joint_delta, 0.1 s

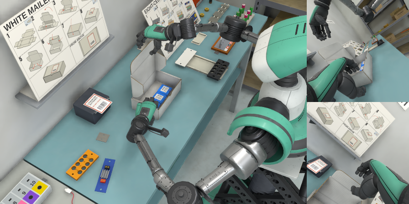R joints 91 20 -61 101 33 -95 58, 581 2 1152, 36 -1 -93, 93 6 36, 37, tips 15 21 124, 21 72 125, 4 73 125, -13 73 121, -27 76 109. L joints 59 66 -64 105 134 -41 -69, 481 124 928, 12 -48 -87, -24 83 -50, 55, tips 15 -13 124, 21 -81 125, 4 -84 125, -13 -85 122, -27 -83 111. Torso joints 245. Base. Camera 10 925 2062, 33 -57 -75, -87 -50 -1

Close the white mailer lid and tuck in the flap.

R490478482463473535503501t500500500i500500500r500500500l500500500 L491489499492499503488505t500504500i500497500m500500500r500499500l499496499 B500500500
